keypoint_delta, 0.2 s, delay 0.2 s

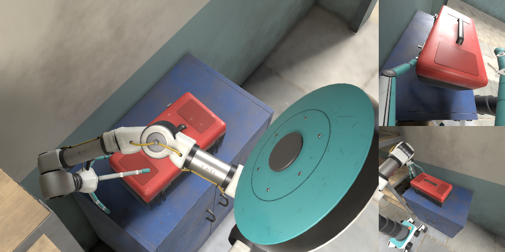R -238 1619 652, 58 71 41, 54 5 -84, 175, tips 0 -80 202, 120 69 177, -120 69 177. Base. Camera 2670, 0 89 46, 100 0 0

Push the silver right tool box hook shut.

R499499501499499499500499499t500490498i500500500m500500500
